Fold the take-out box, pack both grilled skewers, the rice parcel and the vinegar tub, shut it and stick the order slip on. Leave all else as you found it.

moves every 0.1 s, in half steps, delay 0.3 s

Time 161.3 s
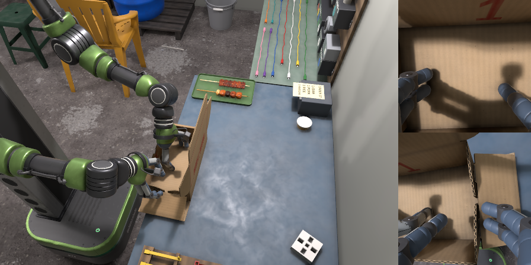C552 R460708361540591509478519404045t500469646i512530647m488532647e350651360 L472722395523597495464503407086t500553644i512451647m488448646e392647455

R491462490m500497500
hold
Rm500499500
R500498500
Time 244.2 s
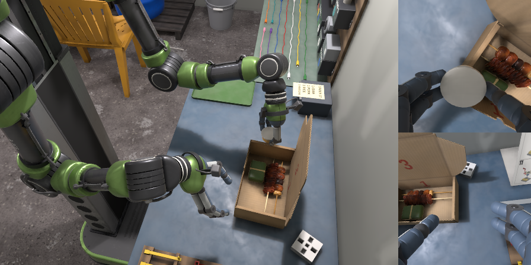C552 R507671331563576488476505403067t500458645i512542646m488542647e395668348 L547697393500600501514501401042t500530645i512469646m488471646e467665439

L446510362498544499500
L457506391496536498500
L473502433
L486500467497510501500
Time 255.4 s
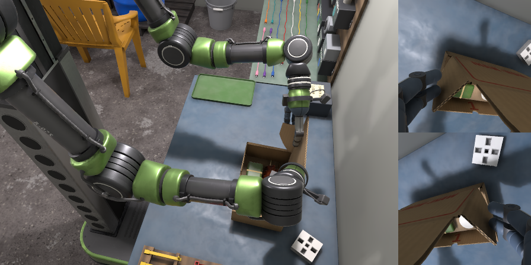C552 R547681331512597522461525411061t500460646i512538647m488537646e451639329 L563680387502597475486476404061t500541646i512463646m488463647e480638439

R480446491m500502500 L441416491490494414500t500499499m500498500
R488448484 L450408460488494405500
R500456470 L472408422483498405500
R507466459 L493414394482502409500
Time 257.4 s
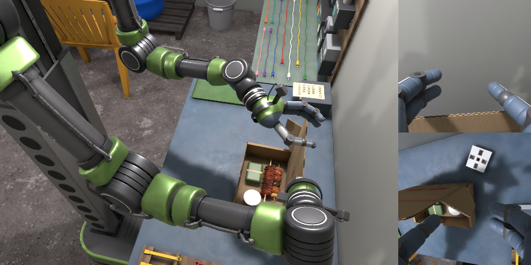C552 R545665318510596527473529408065t500458646i512540647m488540646e458635321 L562648360588520457457497410059t500539645i512462646m488462647e447648444

R497498501 L444512517
L442512518
L444522517
L457536514
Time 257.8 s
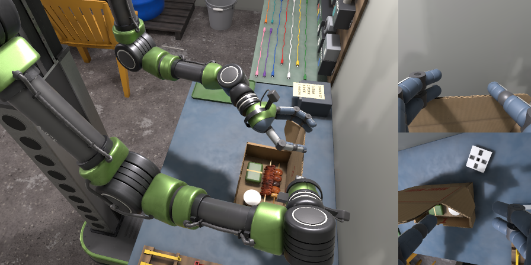C552 R545665318510596527473529408071t500455646i512543647m488543646e458635321 L557653361588520457456497410059t500539645i512462646m488462647e443648446

L472550509
L487564505
L497578503
L506582501
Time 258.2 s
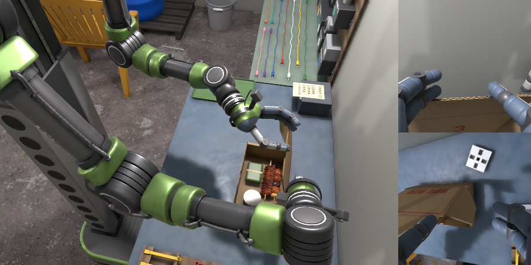C552 R545665318510596527473529408072t500455646i512544647m488543646e458634321 L549655364588519457456498410059t500539645i512462646m488462646e436648451

L510564498
L504530500
L494484504
L495444502
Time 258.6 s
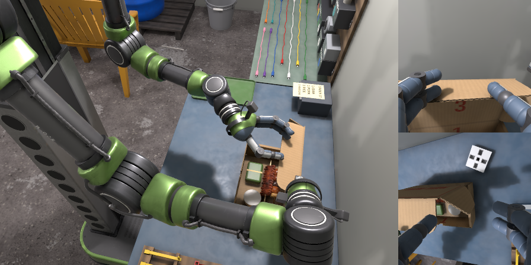C552 R545665318510596527473529408072t500455646i512544647m488543646e458634321 L548666364588520457456498410059t500539645i512462646m488462646e435648452

L507424499
L501430507m500499500
L473452527
L454486558499500508500
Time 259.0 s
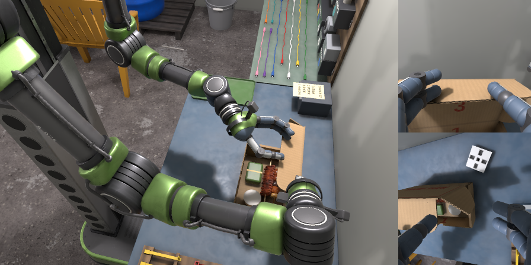C552 R545665318510596527473529408072t500455646i512544647m488543646e458635321 L548664364588520457456497410059t500539645i512462646m488462647e435648452

L461522592498500523500
L488552615498500539500m500501500
L515572627498502549500
R511506494502512505500 L535584623497502551500
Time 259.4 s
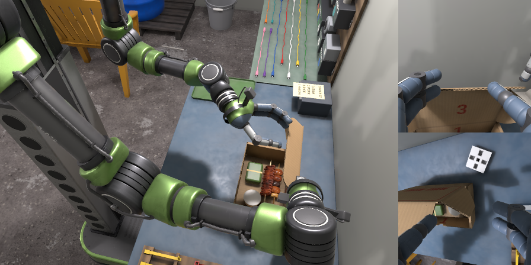C552 R546665318509596527473529408072t500455646i512544647m488543646e458635321 L544657369587523456456496410060t500539645i512462646m488461647e431648454

R531518479505536513500 L552586609498502549500
R543532491507546518500 L568582574498500539500
R545542527506542516500 L584568527501500522500
R533548559505526509500 L583548485
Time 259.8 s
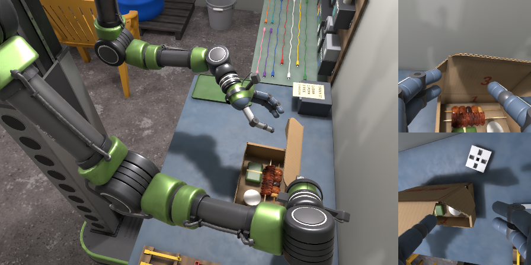C552 R547666317509596528466529411072t500455646i512544647m488543646e459634321 L547672392576547454458481411059t500539645i512462646m488462647e428648451

R517550571501512503500 L568524456
R503540558500502500500 L543508453
R498524534
hold
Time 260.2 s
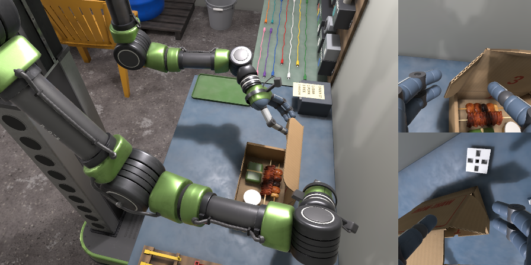C552 R554674323507595529448528420072t500455646i512544647m488543646e460634324 L561682393571554454460477411059t500539645i512462646m488462647e443648448

L500498496
hold
hold
R492498514500512500500 L482498492
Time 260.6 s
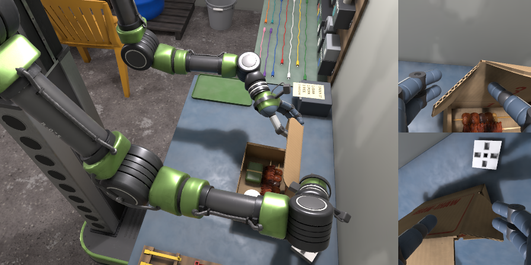C552 R554677327507595529448528419072t500455646i512544647m488543646e459635325 L564682389571554455461477411059t500539645i512462646m488462647e447648447

R485496524501522498500 L465498484499498502500
R477496536500528496500 L452498476
R475498541500526496500 L447500472499500497500
R467502544500518491500 L447506472496500489500
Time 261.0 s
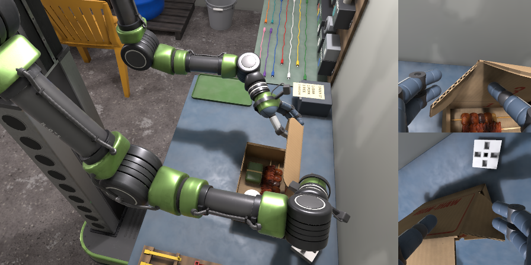C552 R553677328508595529446528421072t500455646i512544647m488543646e458635326 L563682388571554455461477411059t500539645i512462646m488462647e447648447

R463508545502508486500 L446514478495500482500
R454516539502498481500 L448522488492500474500
R451522531503492477500m500497501 L450528495492500470500m500504500
R452528524504490476500m500496501 L455532502492500470500m500505500
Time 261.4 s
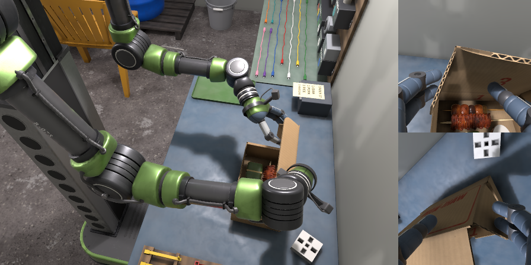C552 R548677336516595527437531429073t500455646i512544647m488546646e446642332 L554683383573551454460477411061t500539645i512462646m488459647e437648449

R455532517507488475500 L458536505491500472500
R459536513507488475500m500495501 L464536508491500472500m500506499
R463540510507486475500m500495500 L467538509491500472500
R467544509507484475500m500495500 L472540509491500472500i500502500
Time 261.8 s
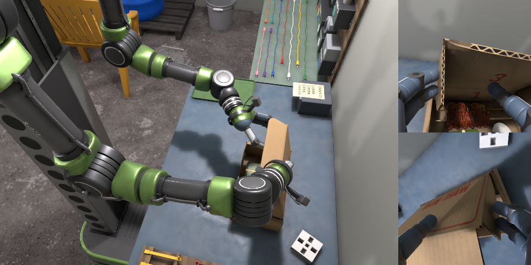C552 R542681340526592530444539427073t500455646i512544647m488546647e436645335 L547686382580537453457480412061t500539645i512460646m488459647e431648451

R471548507507482475500m500495500 L473542507493500473500i500503501m500505500
R475550506506480476500t500501500 L475544506493500471500m500505500
R480548504505480478500 L480542506493500473500
R488534503502486486500t500502500 L488530503494500480500
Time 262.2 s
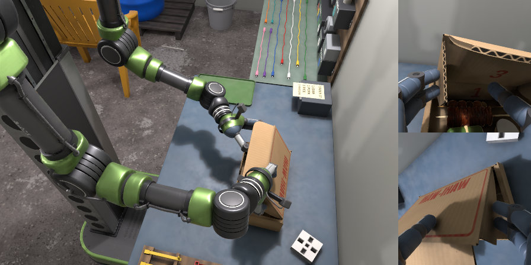C552 R536687342536586536457550425073t500454646i512544647m488544647e427647337 L542692384585521451454483413060t500539645i512461646m488462646e428648452

R492518503501492492500 L495514502
Li500502499
hold
R499502502t500503500 Lm500502500
